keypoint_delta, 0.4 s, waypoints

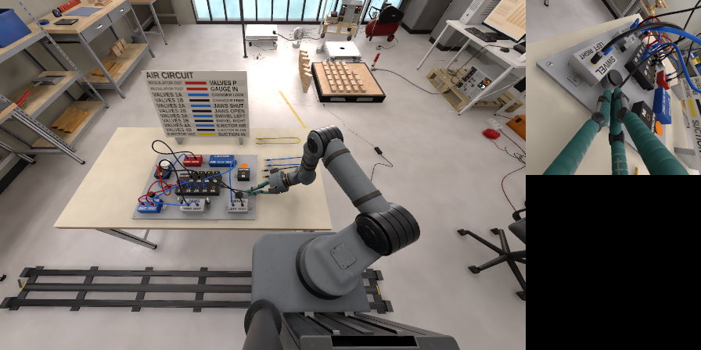R -67 800 413, -86 51 -2, -51 -86 -1, 7. Base. Head 0 57. Camera 841, 0 84 54, 100 0 0

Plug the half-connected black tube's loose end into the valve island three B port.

R503495503496494496503507496
